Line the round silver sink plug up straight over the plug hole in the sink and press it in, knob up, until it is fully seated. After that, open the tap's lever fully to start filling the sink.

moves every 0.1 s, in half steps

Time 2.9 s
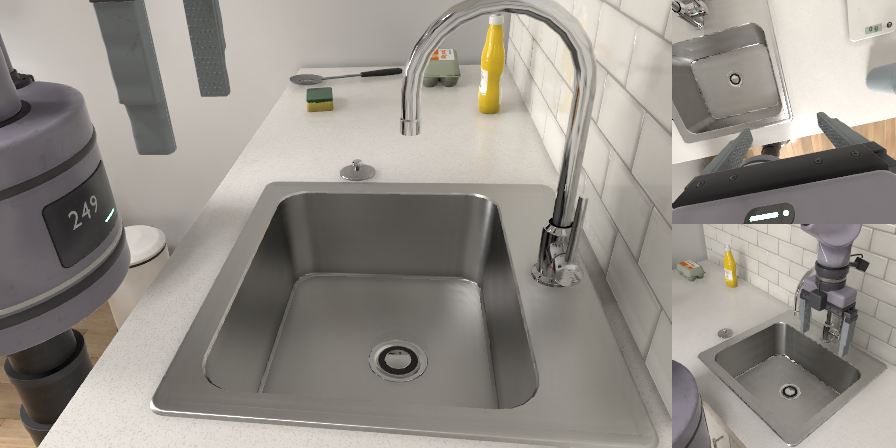C531 R472537349500600500486500401110e413437392

R500500500500500500497
R502504511500498500500
R507510529500496497491
R513518553500492497500
R516524574500490497493
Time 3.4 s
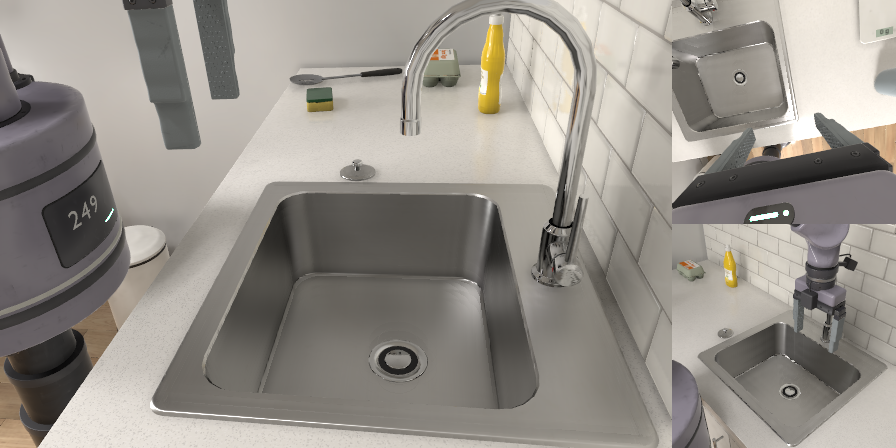C531 R474540358501600500490500400094e412436395

R522530588500488494500
R522532593502486493494
R522534596503486495500
R522534596503488495494
R523536598503488495500
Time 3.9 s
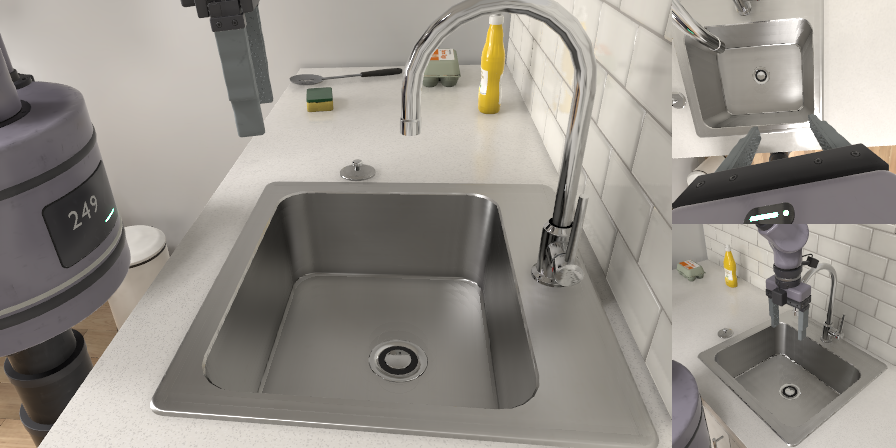C531 R480549384506600500503500400082e414435403

R525536596503486495495
R523536595503486495500
R522538596503486495494
R522538596503486495500
R523538595503486495495
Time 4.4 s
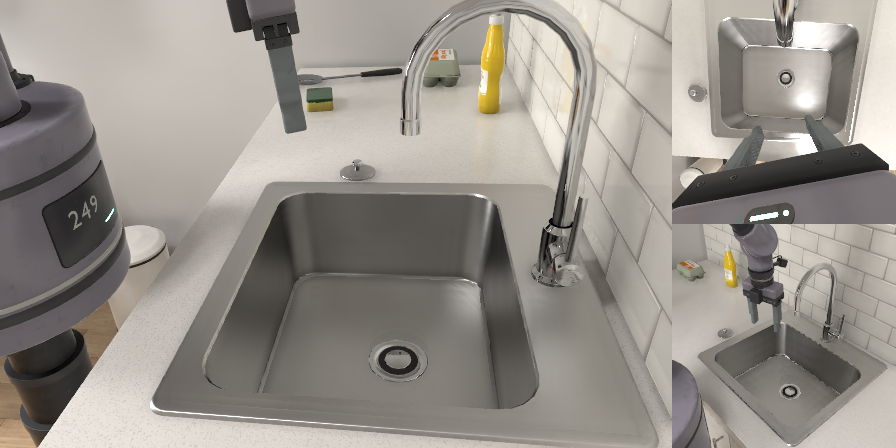C531 R487560410509600502516500401066e420438411

R523540595503486495500
R523540595503486495495
R520542595505486493500
R520542595505488493496
R522542593503488495500
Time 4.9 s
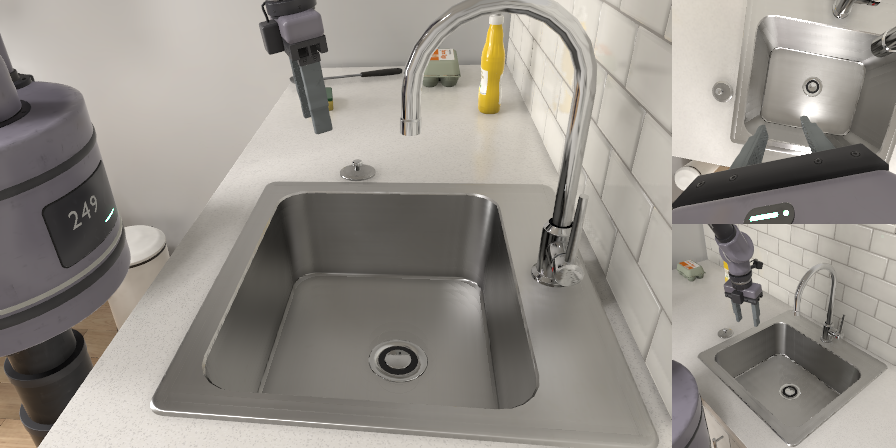C531 R492571437513599504528500404057e430444422

R522544593503486495496
R523546595503486495500
R522546593503486495497
R523546592503486495500
R522548590504488496497
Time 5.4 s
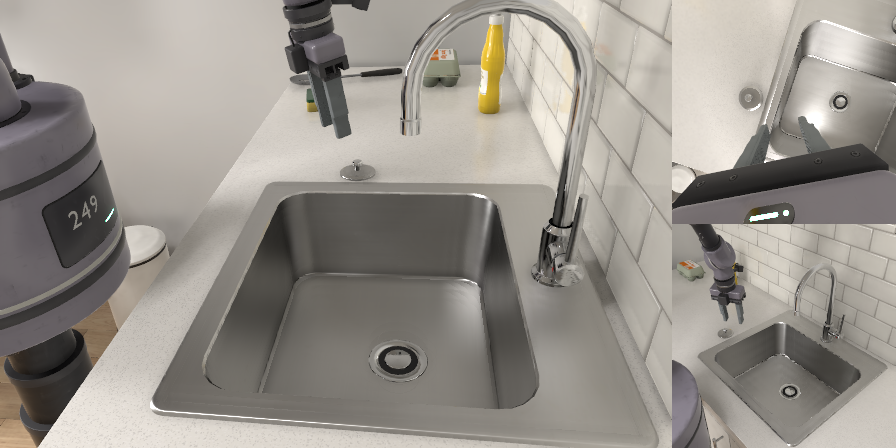C531 R498584462516599506540499408047e439455437

R522548590504488496500
R521548589504488496500
R517544576504488496500
R514534560503490495500
R509522540
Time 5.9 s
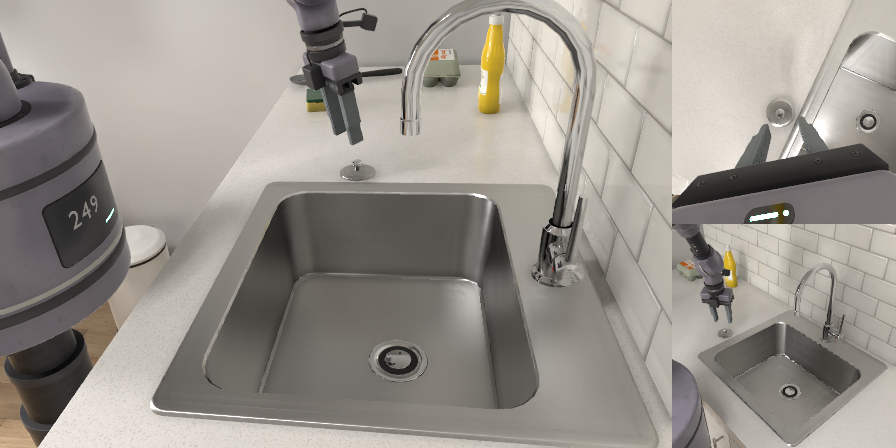C531 R503596482518598509549499413047e445468450

R506514522501498499500
R504506510
R503502503501498499500
hold
R500500500
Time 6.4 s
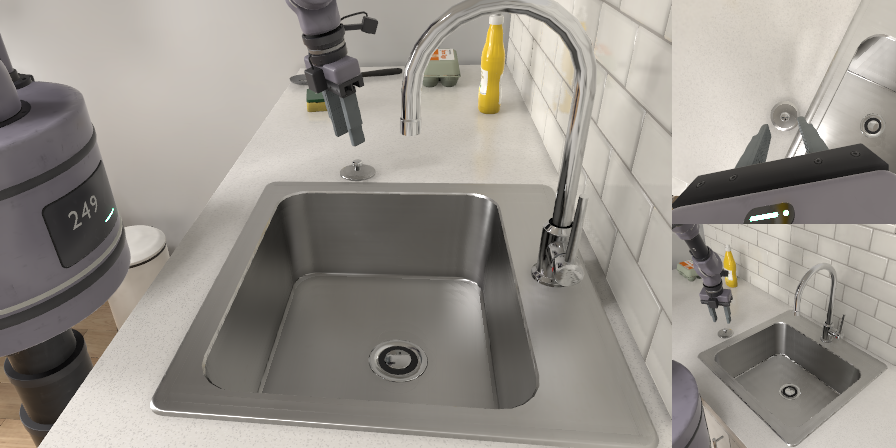C531 R503597484518598510550500413047e446470451

R501500501500500500496
R504510502
R506528500500500500492
R508544503
R512554505501500499490
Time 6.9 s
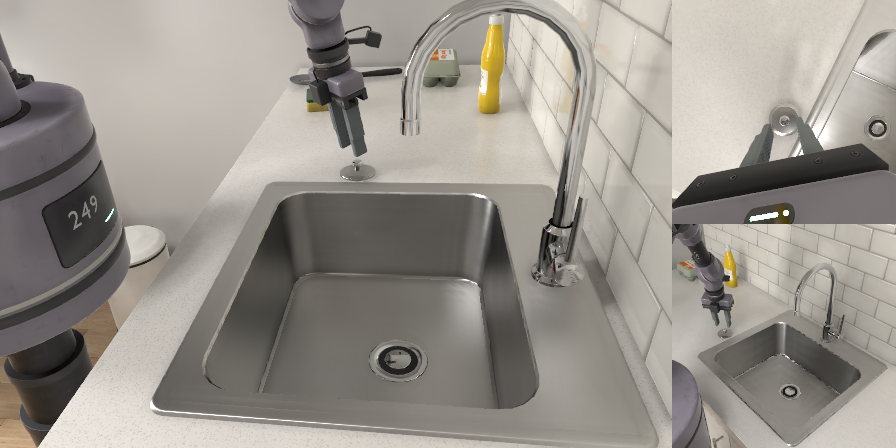C531 R505604485518598510550500413036e448475452

R510550505
R508538503
R505524503
hold
hold
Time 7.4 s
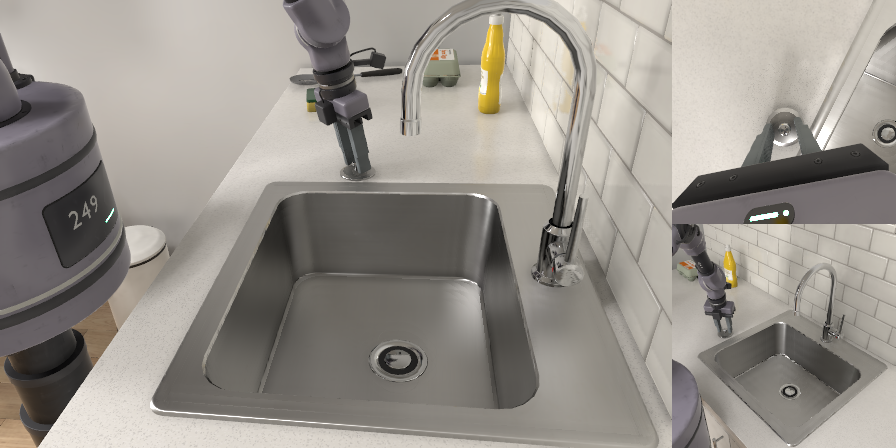C531 R506612486518598510550500413036e451482454

R500500500500500500464
R500500500
hold
hold
hold
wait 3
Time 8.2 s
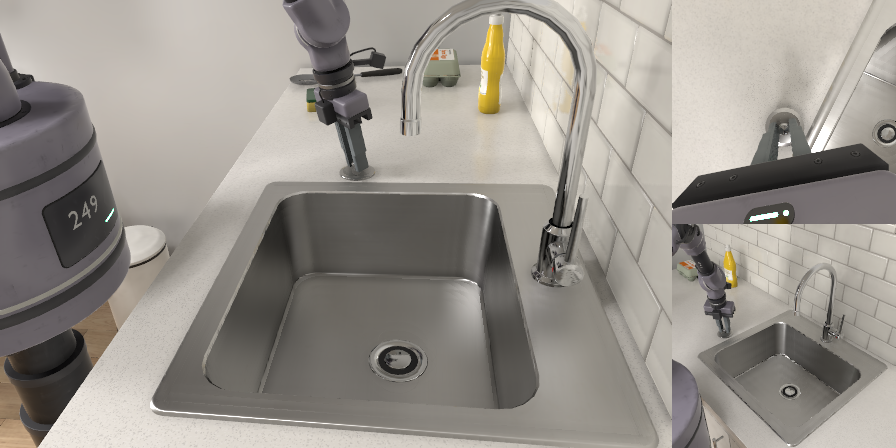C531 R506612486518598510550500413020e451482454

R497480494
R495458486500498500500
R489442467500490500500
R484438450499480501500
R482458438499472501500
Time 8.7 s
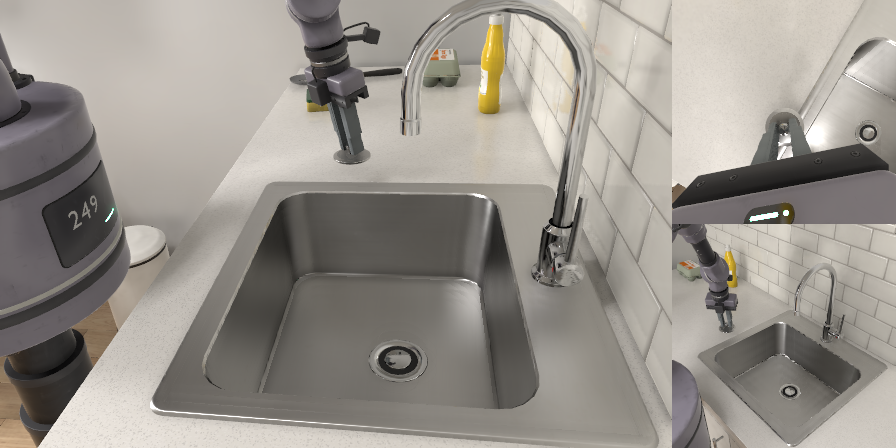C531 R504599477518598513559500419020e448471448

R481484434500466503500
R481506425500464503500
R483524416499466501500
R492540410499474501500
R498552408500482500500
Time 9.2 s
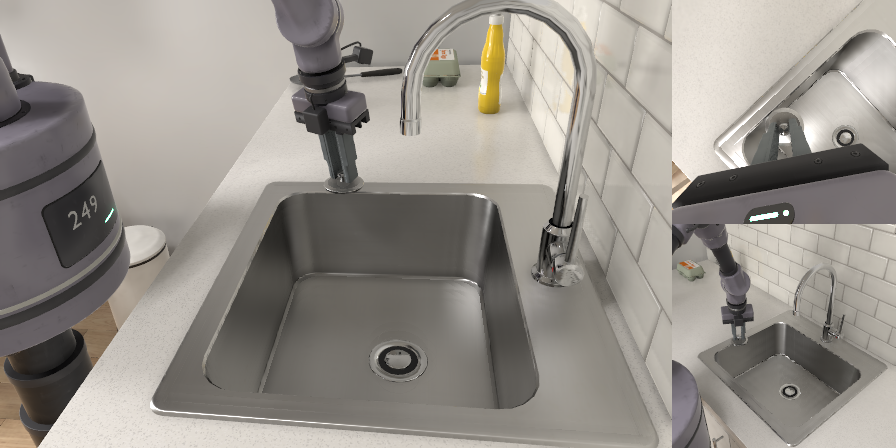C531 R500605455512598517580501440020e452468434

R502562409499488499500
R506564414499492499500
R509568417499496499500
R510570418497498500500
R510570421
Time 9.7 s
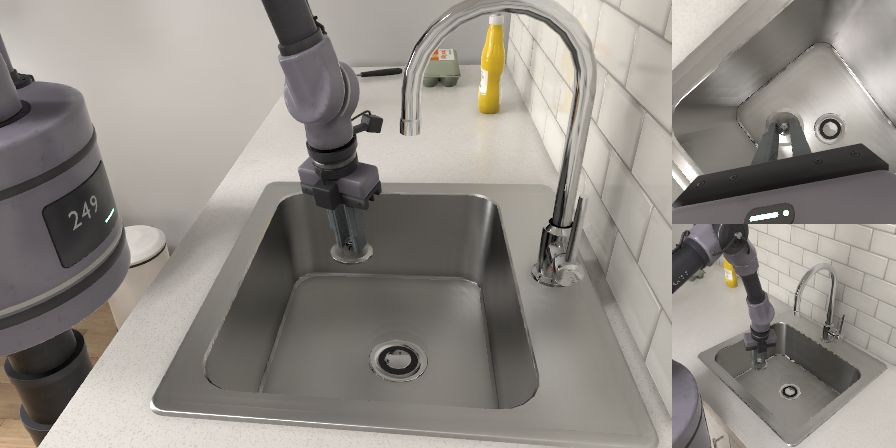C531 R502624431510598518583501445020e461482419

R510568424
R510556437
R508542452
R506526471
R504514483
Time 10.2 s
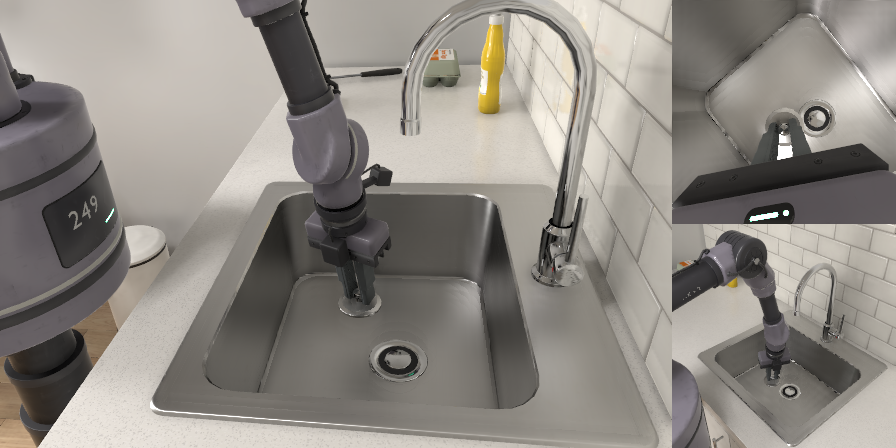C531 R504636417511598518583501445020e465495408

hold
hold
hold
hold
hold
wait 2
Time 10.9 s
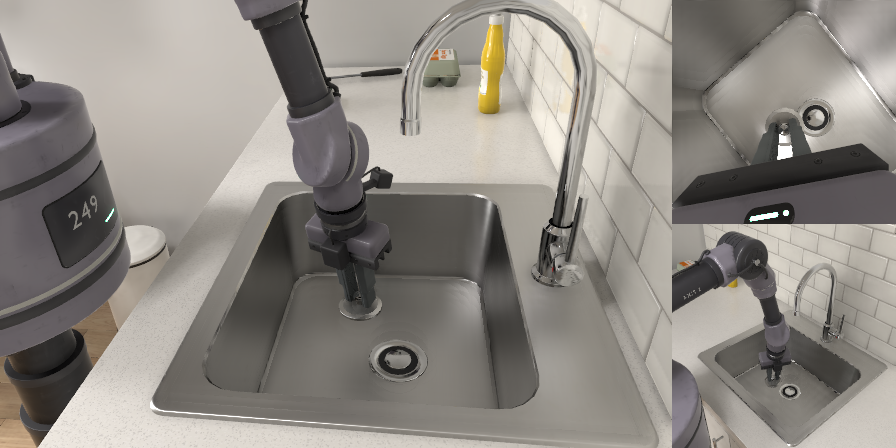C531 R504636417511598517583500445020e466496408

R510510491
R524520479
R540528467
R547536460
R544542463
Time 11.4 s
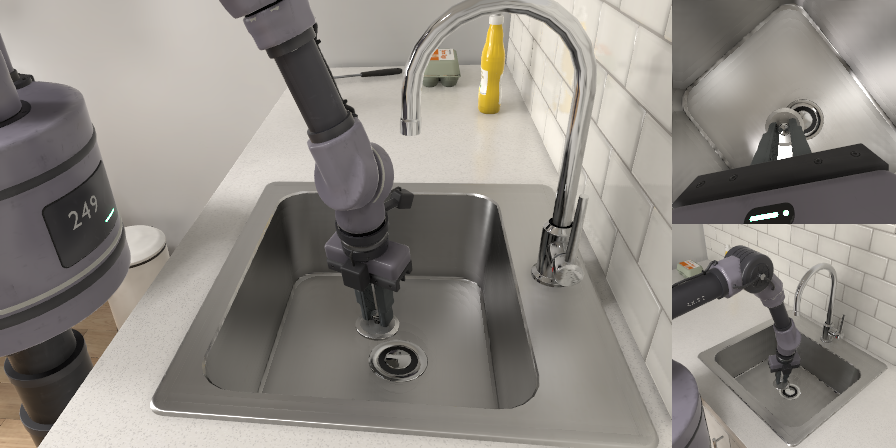C531 R512643410510598518583501445020e467506403

R538546471
R526544482
R513536491
R506526497
R503516500500500497500
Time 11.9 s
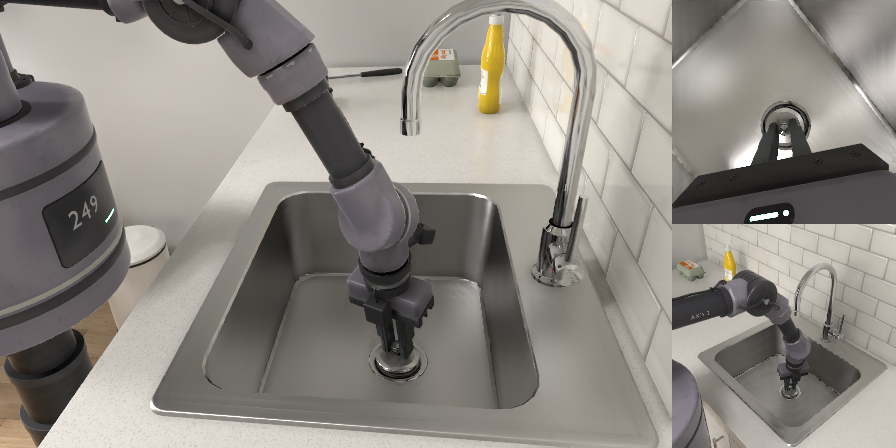C531 R518653406511598517583501445020e467520401

R500514500
R500512500
hold
hold
R500502500
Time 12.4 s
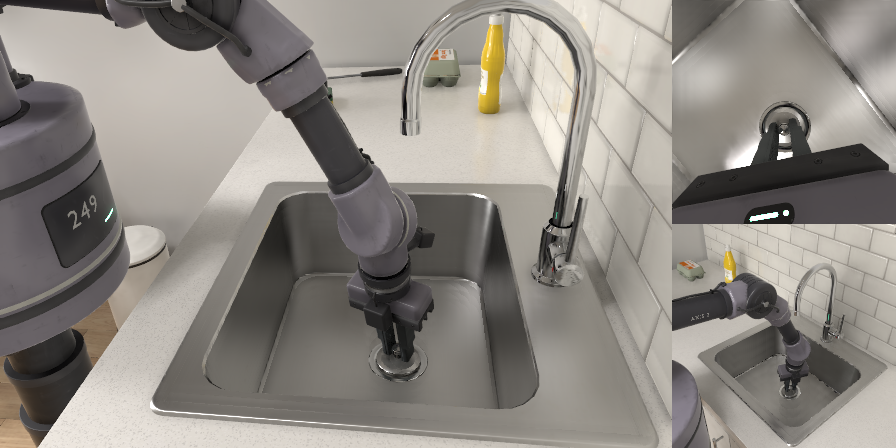C531 R518654406512598518583500445020e466521401

R500496500500500500517
R500494500
hold
hold
hold
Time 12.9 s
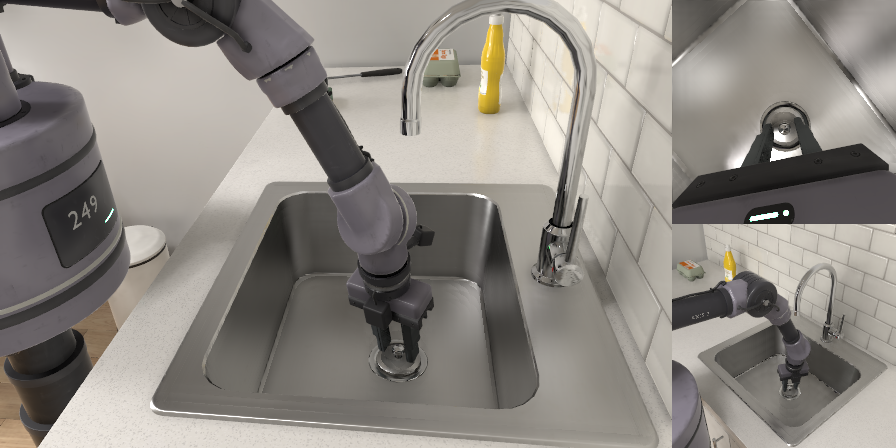C531 R518653406512598518583500445037e467520401

hold
hold
R497482497
R495460494
R484440488500496500500
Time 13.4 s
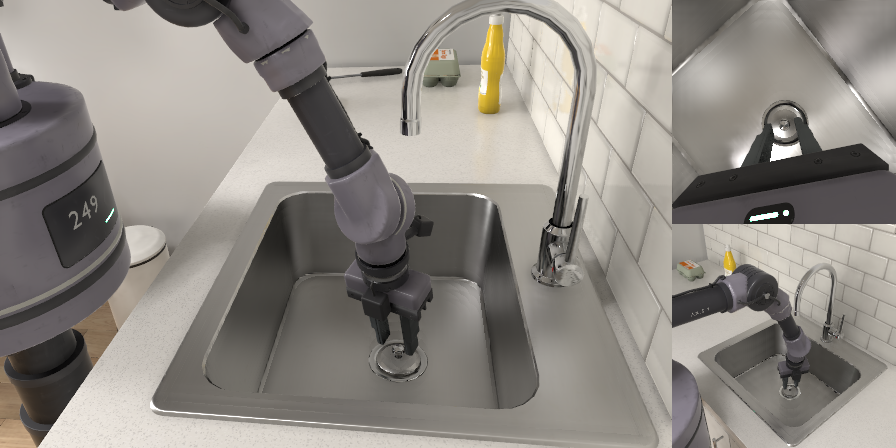C531 R517647405512598518584500445037e467515400

R471426480500494500500
R466418474499492499500
R468412470499490499500
R480410469497488497500
R497408467496486493500
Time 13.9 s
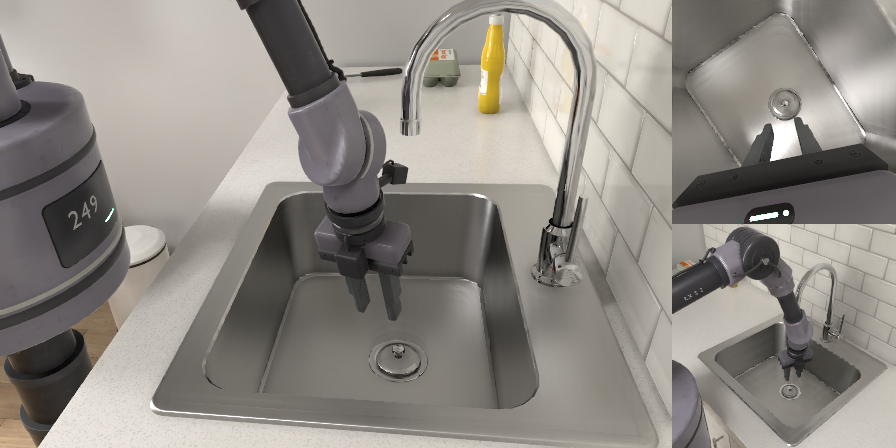C531 R510623397515597517588494453037e462490395

R513408464496484490500
R523410463495484488500
R532412463495486488500
R540414467495486486500
R550416469494486484500
